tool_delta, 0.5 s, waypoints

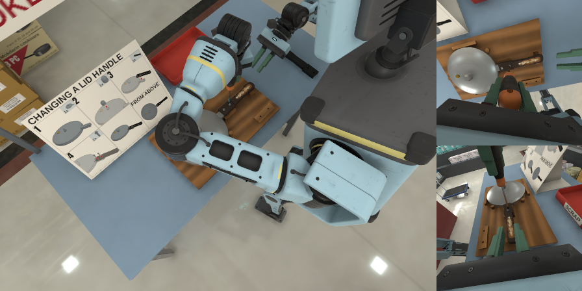R 135 825 615, -59 53 -60, -72 -1 70, 20. L 37 755 512, 0 100 -1, 95 1 32, 33. Base. Camera 952, 0 94 35, 100 0 0

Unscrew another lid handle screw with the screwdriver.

R500500500 L499502500500500632468 B500500500
